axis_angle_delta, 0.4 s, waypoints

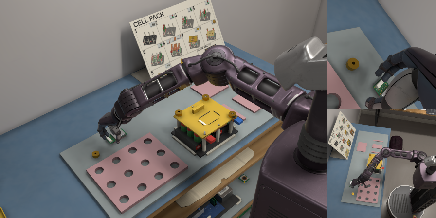R 641 -6 934, 0 -1 -100, 99 15 -1, 36, tips 13 15 104, 20 63 105, 5 63 105, -8 34 56, -18 33 50. Base. Camera -23 449 1708, 52 -56 -65, -75 -65 -4

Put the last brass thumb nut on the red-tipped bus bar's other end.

position: 2.8 5.2 -2.6; rotation: 0.02 -0.02 1.00 16.4; gripper: 3.6; thumb: 0.0 -0.1 0.0; index: 0.0 0.0 0.0; middle: 0.0 0.0 0.0; ring: 0.0 0.0 0.0; little: 0.0 0.0 -0.1
base: 0.0 0.0 0.0
